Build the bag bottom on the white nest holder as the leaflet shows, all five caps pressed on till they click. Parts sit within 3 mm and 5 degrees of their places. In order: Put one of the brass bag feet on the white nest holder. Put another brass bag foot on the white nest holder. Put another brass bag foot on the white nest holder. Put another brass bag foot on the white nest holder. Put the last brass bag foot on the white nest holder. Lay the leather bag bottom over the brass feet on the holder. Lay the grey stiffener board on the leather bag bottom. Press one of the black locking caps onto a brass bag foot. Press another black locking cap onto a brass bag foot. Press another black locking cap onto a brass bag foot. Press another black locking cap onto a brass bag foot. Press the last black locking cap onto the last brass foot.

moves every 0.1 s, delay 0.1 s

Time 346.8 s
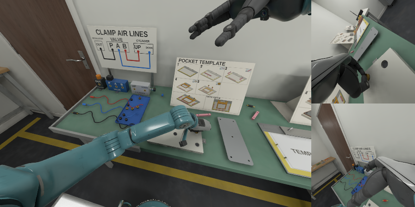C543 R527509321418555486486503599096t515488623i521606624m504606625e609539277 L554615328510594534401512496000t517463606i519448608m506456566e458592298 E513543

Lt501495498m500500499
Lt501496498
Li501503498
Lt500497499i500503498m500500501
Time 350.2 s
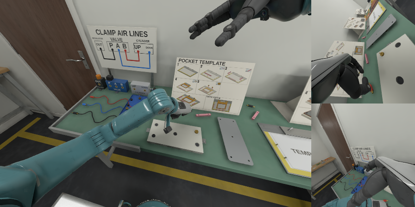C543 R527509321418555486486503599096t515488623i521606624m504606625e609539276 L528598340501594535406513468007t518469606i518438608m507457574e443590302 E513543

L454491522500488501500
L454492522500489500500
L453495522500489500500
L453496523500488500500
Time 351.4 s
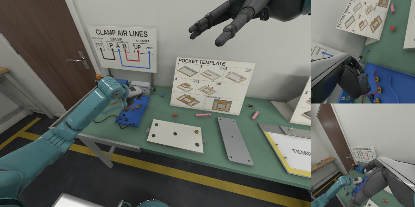C543 R527510321418555486486503599096t515488623i521606624m504606625e609539276 L467601368483594529437512423007t518469606i518438608m507457574e409588293 E513543

L490527505501494500500
L496522502500496500500
L499513501
hold
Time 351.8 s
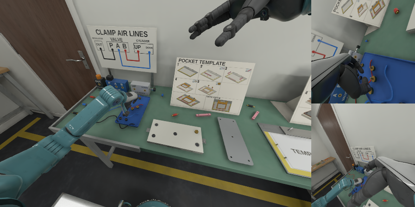C543 R527510321418555486486503599096t515488623i521606624m504606625e609539276 L463611370481594528443512419007t518469606i518438608m507457574e409591290 E513543

hold
hold
L500504500
L499508500500499500500
L499509500
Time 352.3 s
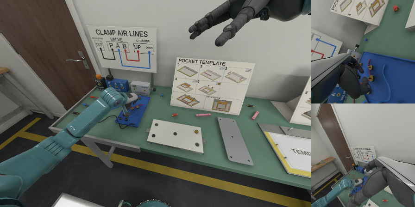C543 R527509321418555486486503599096t515488623i521606624m504606625e609539277 L463613371480594528444512418007t518469606i518438608m507457574e409591290 E513543

L500507500
L500506500
L500505500
L500504500
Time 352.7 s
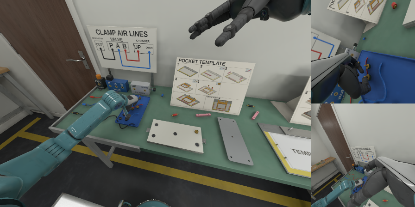C543 R527510321418555486486503599096t515488623i521606624m504606625e609539276 L462616371480594527444512418007t518469606i518438608m507457574e409592289 E513543

L500504500
hold
hold
hold
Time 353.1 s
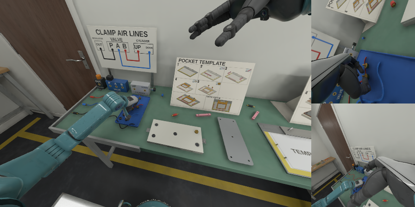C543 R527510321418555486486503599096t515488623i521606624m504606625e609539276 L463618371480594527444512418007t518469606i518438608m507457574e409593288 E513543

Lt500495500i501505500
hold
Li501505500
Li500505500
Lt500499500i500505500
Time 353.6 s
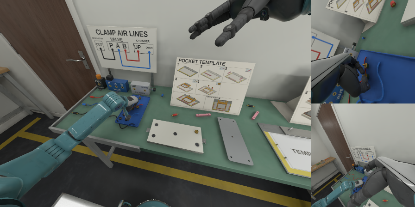C543 R527510321418555486486503599096t515488623i521606624m504606625e609539276 L463618371480594527444512418000t518464606i519442608m507457574e409593288 E513543

Lt500499500i500505500
Lt500498500i501504499
Lt500501499i500501499
Lt500499498i500503498m500500499
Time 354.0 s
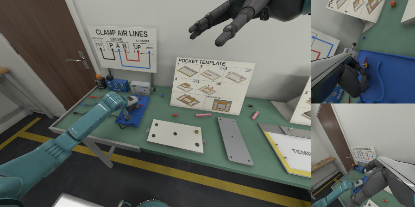C543 R527510321418555486486503599096t515488623i521606624m504606625e609539277 L463617371480594527444512418000t518463607i519447608m507457574e409593288 E513543

Lt500497498i500503498m500500497
Lt501496498i501504498
Lm500500497
Lt501496498m500500497
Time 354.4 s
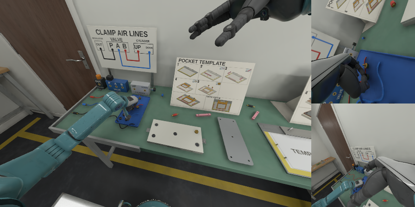C543 R527510321418555486486503599096t515488623i521606624m504606625e609539276 L462618371480594527444512418000t518463606i519448608m507457571e409593288 E513543

Lt500498499i500502499m500500497
Lm500500497
L500498500
L500487500m500499498
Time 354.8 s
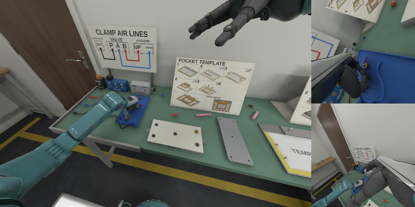C543 R527510321418555486486503599096t515488623i521606624m504606625e609539276 L462618371480594527444512418000t518464606i519448608m507457567e409593288 E513543

L501475500500502500500
L507464495500505500500
L515459489500509500500
L526462482500512500500t500497499m500500501
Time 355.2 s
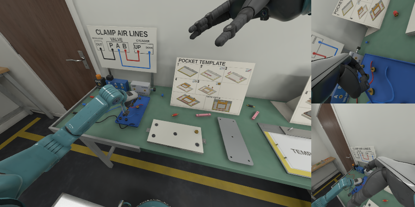C543 R527509321418555486486503599096t515488623i521606624m504606625e609539276 L465606369482594529440512421000t518464606i519448608m507456566e409590291 E513543

L535470476500514500500i501503499m499500500
L541479472500514500500t501496499m500500499
L543486470499514500500i501504498m500500498
L544493469499514500500t501495498
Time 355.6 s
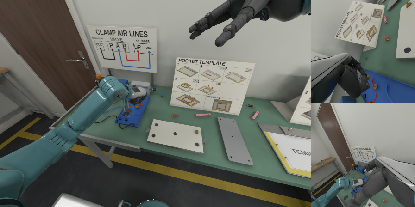C543 R527510321418555486486503599096t515488623i521606624m504606625e609539277 L482594357488594532424512436000t518463606i520448608m507456565e415587298 E513543

L545497469500514499500m500499498
L545500469500513499500t500496498
L545502469500513500500t500497499i500503499m500500501
L545505469499513500500
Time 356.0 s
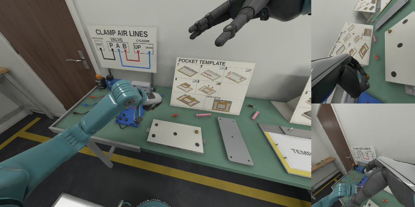C543 R527510321418555486486503599096t515488623i521606624m504606625e609539277 L501594344495594534413512452000t518463606i520448608m507455564e425590300 E513543

L545506469499513500500i500503498m500501502
L544508469500513500500m500500502
L544510470500513499500
L543512470500513499500
